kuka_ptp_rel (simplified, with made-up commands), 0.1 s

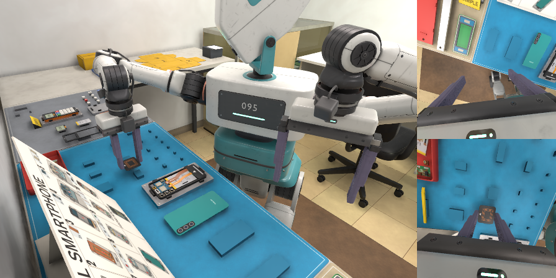R joints 127 66 -109 120 -70 97 -12, 364 -294 46, 0 -1 -100, -90 43 0, 48. L joints 130 45 -96 100 -58 107 -122, 393 213 171, 0 0 -100, 0 -100 0, 128. Torso joints 209. Base. Camera 840 198 514, -77 -37 -52, -44 90 0

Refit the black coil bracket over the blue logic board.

R: PTP_REL {A1 -0.52, A2 -4.44, A3 0.13, A4 -0.76, A5 0.98, A6 -2.08, A7 2.23}
R: GRIP(43.7)
L: PTP_REL {A1 0.06, A2 -0.01, A3 0.03, A4 -0.03, A5 0.04, A6 0.06, A7 0.01}
